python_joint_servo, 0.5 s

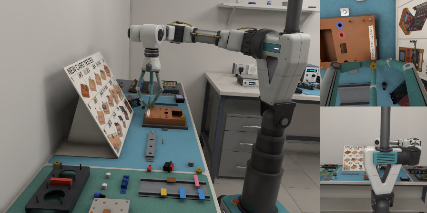R joints 99 39 -93 93 -86 89 -80, 548 -110 57, 0 2 -100, 69 -72 -2, 13, tips 0 -13 199, 11 6 199, -11 6 199. Torso joints 291. Base. Camera 739 961 398, -21 -93 -31, -98 20 6
arm.servo_j([1.729, 0.685, -1.622, 1.630, -1.507, 1.546, -1.394])
arm.gripper.move(0.013)
arm.move_thumb(0.000, -0.013, 0.199)
arm.move_index(0.011, 0.006, 0.199)
arm.move_middle(-0.011, 0.006, 0.199)
torso.move(0.291)
base.move(0.000, 0.000, 0.000)

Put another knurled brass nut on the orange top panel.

arm.servo_j([1.726, 0.687, -1.622, 1.635, -1.509, 1.543, -1.391])
arm.gripper.move(0.000)
arm.move_thumb(0.000, -0.007, 0.197)
arm.move_index(0.004, 0.002, 0.196)
arm.move_middle(-0.004, 0.000, 0.196)
